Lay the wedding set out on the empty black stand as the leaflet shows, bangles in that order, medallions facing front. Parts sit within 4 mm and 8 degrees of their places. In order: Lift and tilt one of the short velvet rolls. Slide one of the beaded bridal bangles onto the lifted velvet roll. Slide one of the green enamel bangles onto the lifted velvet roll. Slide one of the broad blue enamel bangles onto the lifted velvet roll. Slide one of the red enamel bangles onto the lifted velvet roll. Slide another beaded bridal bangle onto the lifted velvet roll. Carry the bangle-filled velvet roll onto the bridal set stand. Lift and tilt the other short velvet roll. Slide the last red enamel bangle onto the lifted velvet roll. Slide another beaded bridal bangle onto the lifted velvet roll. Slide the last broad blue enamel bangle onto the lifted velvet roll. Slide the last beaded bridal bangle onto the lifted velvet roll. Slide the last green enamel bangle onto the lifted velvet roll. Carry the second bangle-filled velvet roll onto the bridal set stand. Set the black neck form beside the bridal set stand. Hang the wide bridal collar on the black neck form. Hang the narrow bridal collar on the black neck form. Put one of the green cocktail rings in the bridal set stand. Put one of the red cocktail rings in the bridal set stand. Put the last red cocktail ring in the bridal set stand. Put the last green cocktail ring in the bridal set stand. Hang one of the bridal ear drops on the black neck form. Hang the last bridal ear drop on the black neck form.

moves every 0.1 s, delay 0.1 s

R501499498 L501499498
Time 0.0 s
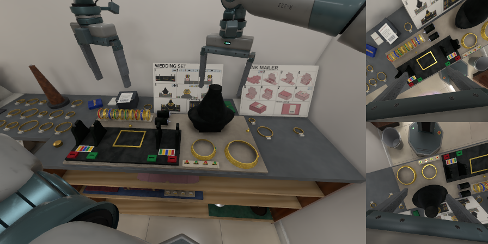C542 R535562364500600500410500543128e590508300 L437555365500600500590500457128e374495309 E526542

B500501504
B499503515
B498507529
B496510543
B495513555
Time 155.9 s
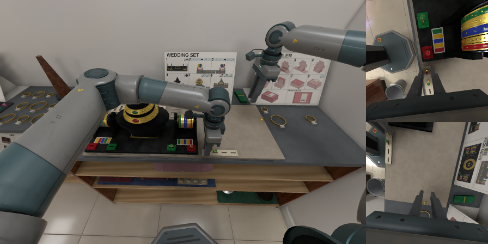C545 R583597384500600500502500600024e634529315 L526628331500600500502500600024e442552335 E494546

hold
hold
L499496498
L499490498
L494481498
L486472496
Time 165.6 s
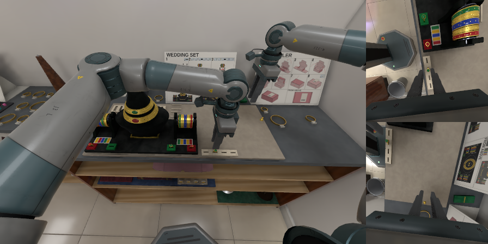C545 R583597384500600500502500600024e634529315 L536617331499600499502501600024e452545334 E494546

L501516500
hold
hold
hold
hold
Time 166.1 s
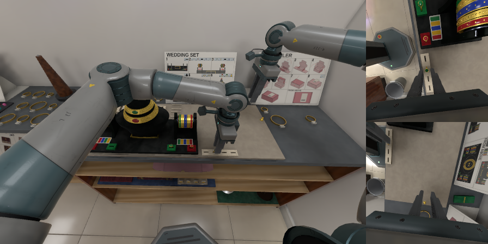C545 R583597384500600500502500600024e634529315 L537623331500600500502500600024e453547334 E494546

hold
L498499499
L497499499
hold
hold
hold
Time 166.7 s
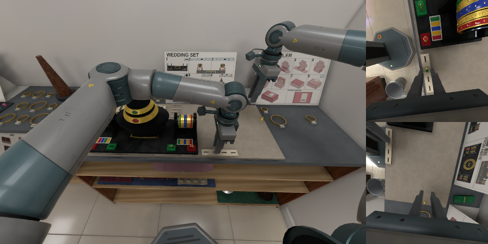C545 R583597384500600500502500600024e634529315 L537623331500600500502500600024e452547334 E494546

L499503499
L499507499
L499511499
L499511499
L499507499
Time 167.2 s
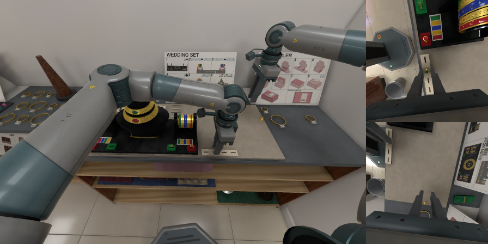C545 R583597384500600500502500600024e634529315 L536626331500600500502500600024e452549334 E494546

L499503499
hold
L499499499500500500476
hold
hold
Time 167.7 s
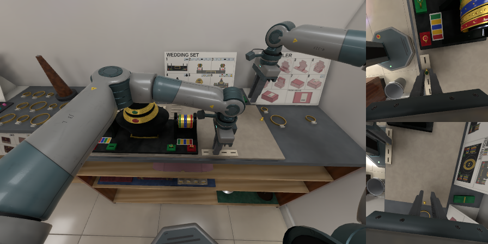C545 R583597384500600500502500600024e634529315 L536627331500600500502500600012e452550334 E494546

hold
hold
L499493498
L498486498
L491475497
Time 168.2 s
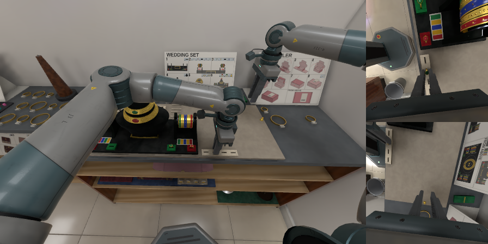C545 R583597384500600500502500600024e634529315 L536626331500600500502500600012e452549334 E494546

L480468495
L465464492
L452466490
L442470490
L437474491
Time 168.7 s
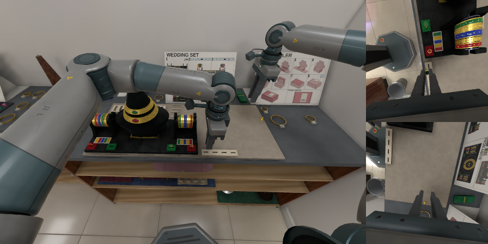C545 R583597384500600500502500600024e634529315 L522612328501600501502499600012e437540334 E494546

L435478492
R500499499 L434481494
R506503499500501500500 L433484495e435491485
R513509498500502500497 L432486497e434492481
R527520498500505500500 L432488498e434494477
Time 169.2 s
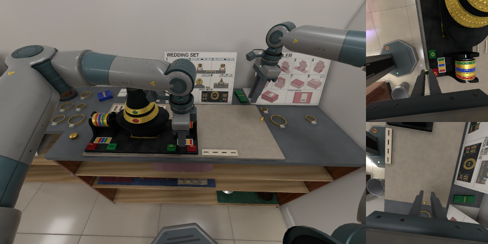C545 R585598384500600499502501600021e635530315 L494605326501600500502500600012e409535329 E494546

R539530498501507500500 L432490500e433497473
R549539498501509500500 L432492502
R551543497500509500500 L432494503
R546543497500509500500 L432496504
R537540498500508500500 L432498506
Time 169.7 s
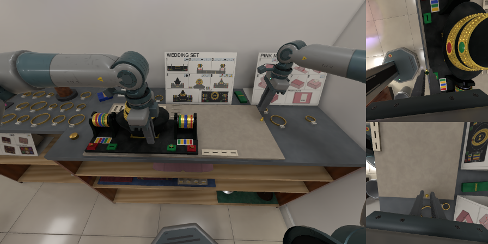C545 R604615383499600499514501599021e643538308 L465602328501600500502500600012e381536315 E494546

R524533499 L432501508
R511525498 L433504510e451509458
R503514499501501499500 L433509511e455510457
L435513512
L438521514
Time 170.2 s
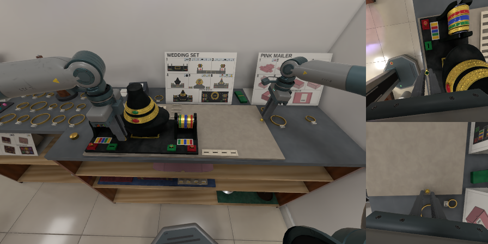C545 R610625383500600500519500598021e645543306 L437604332501600500502500600012e360540296 E494546

L445528514
L459534511
L474535507
L488529503
L496521501
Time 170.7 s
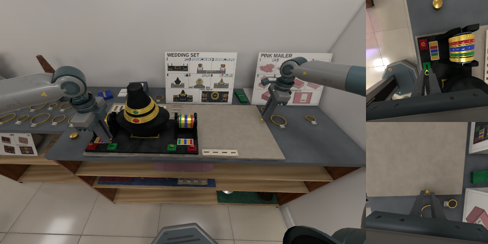C545 R610625384500600500519500598021e645543307 L421617337500600499502501600012e352548287 E494546

L499512499
hold
hold
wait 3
L501499499
hold
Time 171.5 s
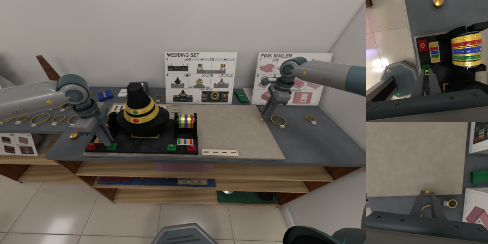C545 R610625384500600500519500598021e645543307 L421620337500600500502500600012e352550287 E494546

hold
L500500499
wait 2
L500501499
L500503499
L500504499
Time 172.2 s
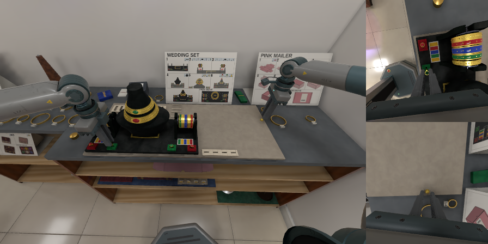C545 R610625384500600500519500598021e645543307 L421621337500600500502500600012e352550287 E494546

L499503499
L499501498
hold
L500500497
hold
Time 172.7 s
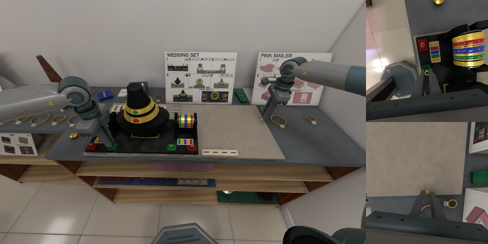C545 R610625384500600500519500598021e645543307 L421622336500600500502500600012e352551287 E494546

L500501498
hold
L499501499
L499501499
hold
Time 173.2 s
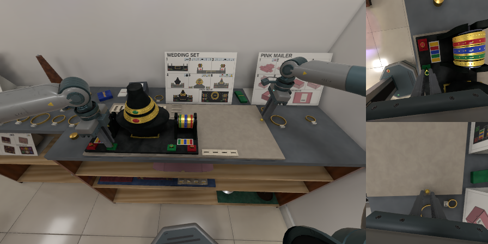C545 R610625383500600500519500598021e645543306 L421623336500600500502500600012e352551287 E494546

L500501499
L500500499
hold
hold
R499503499 L500501499500500500507
R499507499 L500503499
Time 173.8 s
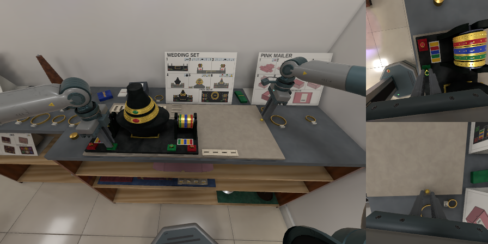C545 R610625384500600500519500598021e645543307 L421623336500600500502500600012e352551287 E494546

R499510499
R499509499 L500502499500500500511
R499506499
R500502499500500500497 L499498499e500495501
L499492499e500494501
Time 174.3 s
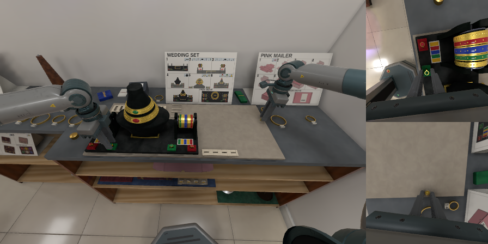C545 R610629384500600500519500598021e645544307 L421624336500600500502500600024e352552287 E494546

R500499499500500500497 L499485499e500491500
L497478498
R499499499500500500497 L492473497
L479469494
R499498499500500500497 L466467490500500499536
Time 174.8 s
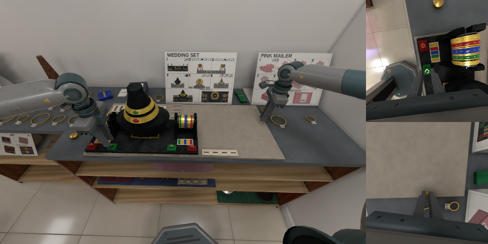C545 R610629384500600500519500598012e645544307 L419617336500600500502500600024e350547284 E494546

L454466486
R499497498500500500497 L447465484
R500492499 L444466483
R499485499500502500500 L444467484
R493475498500508500500e497488502 L446469485e486491461
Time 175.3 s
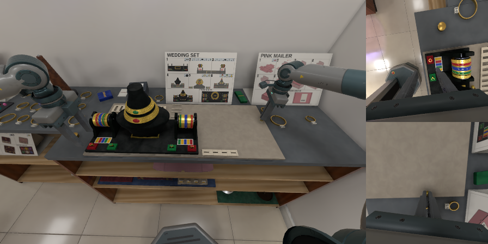C545 R610628384500600500519500598006e645544307 L400602331501600500502500600060e341544266 E494546

R485467497500515500500e496484503 L449471485e489493465
R475463496500520500500e493482506 L460477488
R469463495500522500500 L472485491500500501500
R464465494500523500500 L485492495
R462467494500524500500
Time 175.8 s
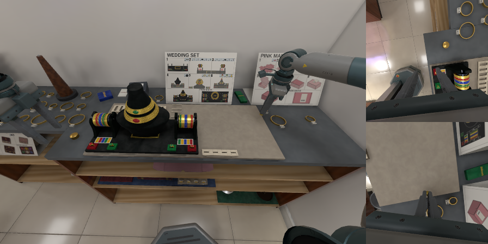C545 R602614383500600500542500591006e643537309 L382592326501600500502500600060e338542254 E494546

R461468494500524500500
R461469494499524500500
R459470493499524500500
R459471493500524500500e481480515
R458472493500524500500
